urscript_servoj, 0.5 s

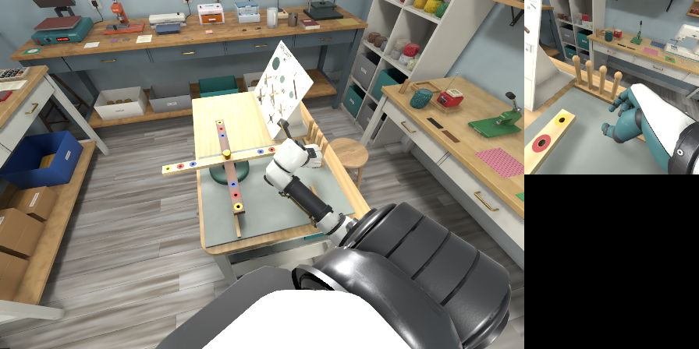R joints -4 28 110 -18 -96 117, 382 -484 97, 44 -16 -89, -29 -96 3, 15, tips 15 26 124, 15 68 125, 6 44 74, -10 40 66, -21 39 60. Torso joints 452. Base. Head -37 52. Camera 50 -50 668, 49 -37 -78, -60 -80 0
servoj([-0.0707, 0.4909, 1.9204, -0.3150, -1.6787, 2.0377])
rq_move(216)
set_thumb([0.015, 0.026, 0.124])
set_index([0.015, 0.068, 0.125])
set_middle([0.006, 0.044, 0.074])
set_ring([-0.010, 0.040, 0.066])
set_little([-0.021, 0.039, 0.060])
set_torso([0.452])
set_base([0.000, 0.000, 0.0000])
set_head([-0.6487, 0.9000])

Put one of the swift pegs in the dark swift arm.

servoj([-0.4469, 0.8559, 1.9309, -0.1266, -1.4532, 2.6201])
rq_move(211)
set_thumb([0.015, 0.025, 0.124])
set_index([0.015, 0.070, 0.125])
set_middle([0.006, 0.044, 0.075])
set_ring([-0.010, 0.040, 0.067])
set_base([0.000, 0.000, 0.0002])
